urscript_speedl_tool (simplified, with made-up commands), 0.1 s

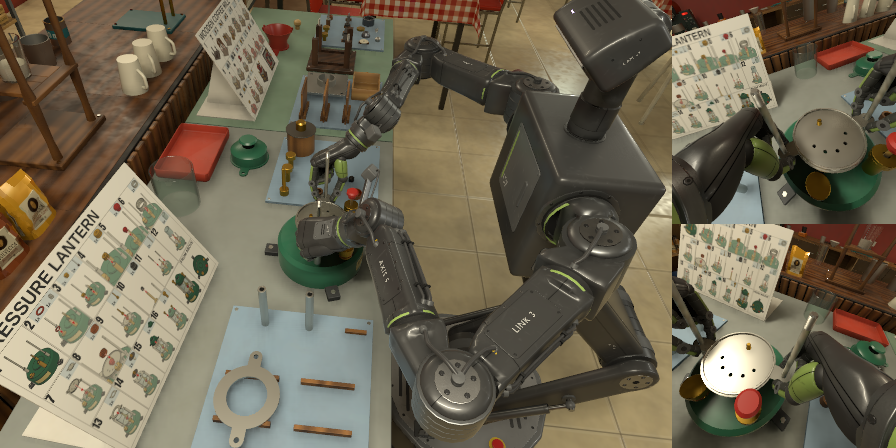R 10 692 778, -6 91 -40, -100 -3 8, 8, tips 15 30 124, 15 62 125, 7 45 63, -10 43 56, -22 41 51. L -2 690 632, 2 91 41, 100 2 -9, 8, tips 15 -30 124, 15 -62 125, 7 -45 63, -10 -43 56, -22 -41 51. Base. Camera 808, 4 71 71, 100 -5 0

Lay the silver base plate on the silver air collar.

right: speedl(in_tool([-0.013, 0.003, 0.020, 0.00, 0.00, 0.00]), a=5)
right: rq_move(255)
right: set_thumb([0.000, 0.000, 0.000])
right: set_index([0.000, 0.000, 0.000])
right: set_middle([0.000, 0.000, 0.000])
right: set_ring([0.000, 0.000, 0.000])
right: set_little([0.000, 0.000, 0.000])
left: speedl(in_tool([-0.011, 0.001, 0.026, 0.00, 0.00, 0.00]), a=5)
left: rq_move(255)
left: set_thumb([0.000, 0.000, 0.000])
left: set_index([0.000, 0.000, 0.000])
left: set_middle([0.000, 0.000, 0.000])
left: set_ring([0.000, 0.000, 0.000])
left: set_little([0.000, 0.000, 0.000])
set_base([0.000, 0.000, 0.00])
